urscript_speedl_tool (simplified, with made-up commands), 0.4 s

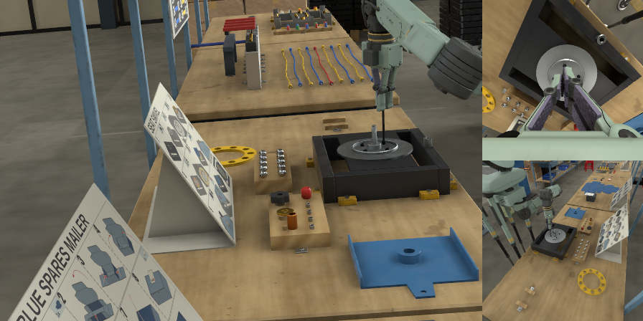R 302 439 1812, -1 100 6, 59 6 -80, 3. Base. Camera 614, -3 29 96, 100 9 0

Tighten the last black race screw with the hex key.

speedl(in_tool([0.001, -0.002, 0.000, -0.05, 0.12, 2.21]), a=5)
rq_move(255)
set_base([0.000, 0.000, 0.000])
